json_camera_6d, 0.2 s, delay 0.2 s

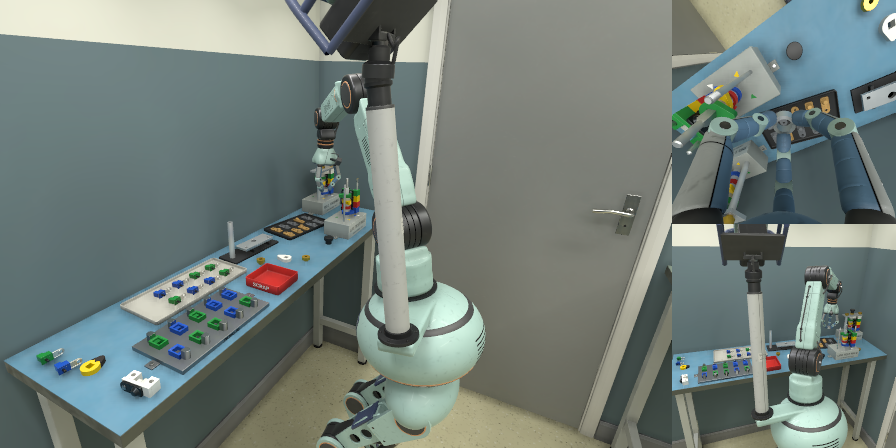R -43 -139 1459, -3 93 36, -100 -1 -6, 21, tips 0 -18 145, 16 9 146, -16 9 146. Base. Camera 597, 3 -93 -36
{"arm": {"position": [-0.043, -0.139, 1.459], "rotation": [0.047, 0.359, -0.932, -0.998, -0.013, -0.056], "gripper": 0.021, "thumb": [0.000, -0.018, 0.145], "index": [0.016, 0.009, 0.146], "middle": [-0.016, 0.009, 0.146]}, "base": [0.000, 0.000, 0.000]}

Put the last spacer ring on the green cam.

{"arm": {"position": [0.031, -0.221, 1.482], "rotation": [0.047, 0.359, -0.932, -0.999, -0.008, -0.053], "gripper": 0.006, "thumb": [0.000, -0.004, 0.139], "index": [-0.002, -0.001, 0.136], "middle": [0.003, -0.001, 0.135]}, "base": [0.000, 0.000, 0.000]}
